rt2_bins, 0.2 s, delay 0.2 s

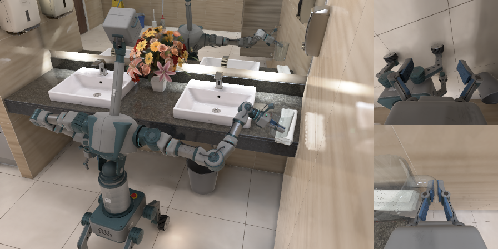R 343 -861 956, 5 -91 -41, -100 -3 -5, 8. L 234 333 442, 0 0 -100, 97 -23 0, 96. Base. Camera -1026 -830 1842, 78 28 -56, 34 -94 0

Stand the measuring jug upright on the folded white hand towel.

0 164 117 127 128 127 131 255 128 128 128 128 128 128 0 128 128 128
